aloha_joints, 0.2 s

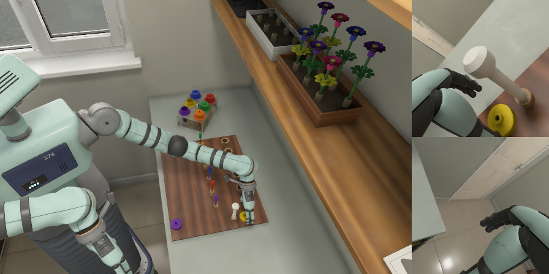R joints 126 34 -99 95 -115 80 -113, 481 38 364, 0 0 -100, 100 0 0, 81, tips 13 -10 103, 18 89 104, 3 90 105. L joints 27 44 15 56 88 -88 -31, 503 521 55, 0 0 -100, -87 48 0, 78, tips 13 6 105, 18 -84 105, 3 -85 106. Torso joints 339. Base. Camera 800 37 1096, -50 45 -74, 66 75 1
[0.468, 0.763, 0.260, 0.975, 1.540, -1.532, -0.549, 0.97, 0.013, 0.006, 0.105, 0.018, -0.084, 0.105, 0.003, -0.085, 0.106, 2.203, 0.601, -1.726, 1.665, -2.010, 1.389, -1.977, 1.00, 0.013, -0.010, 0.103, 0.018, 0.089, 0.104, 0.003, 0.090, 0.105, 0.339, 0.000, 0.000, 0.000]

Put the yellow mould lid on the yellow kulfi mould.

[0.465, 0.763, 0.260, 0.978, 1.540, -1.530, -0.549, 0.96, 0.013, 0.006, 0.105, 0.018, -0.083, 0.105, 0.003, -0.084, 0.105, 2.202, 0.601, -1.726, 1.664, -2.010, 1.389, -1.977, 1.00, 0.013, -0.010, 0.103, 0.018, 0.089, 0.104, 0.003, 0.090, 0.105, 0.339, 0.000, 0.000, 0.000]
